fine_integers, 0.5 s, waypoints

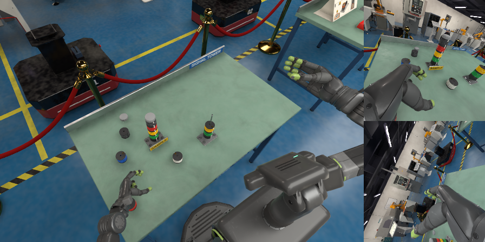R 291 -266 563, 80 59 7, 59 -76 -26, 96, tips 15 -12 123, 21 106 124, 4 106 125, -13 107 122, -28 104 102. L 388 254 104, 3 -79 -61, -100 -4 0, 65, tips 15 -7 125, 24 -87 126, 6 -86 125, -10 -41 66, -21 -39 60. Base. Camera 78 272 970, 47 -31 -83, -54 -84 1
29094,-26591,56324,-17622,-3287,-17300,9600,1494,-1202,12307,2112,10564,12424,394,10632,12533,-1255,10667,12163,-2815,10435,10223,38850,25417,10432,17079,-16460,8449,6466,1479,-674,12461,2408,-8654,12578,640,-8627,12536,-996,-4059,6564,-2139,-3926,5957,0,0,0

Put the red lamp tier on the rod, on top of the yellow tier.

29113,-26543,56328,-17628,-3274,-17295,9600,1492,-1200,12307,2113,10562,12425,393,10631,12533,-1256,10666,12164,-2815,10434,10224,35130,40195,8785,17677,-16221,8506,6481,1466,-685,12462,2404,-8697,12570,636,-8643,12539,-997,-4050,6501,-2080,-3934,5894,6,8,-2
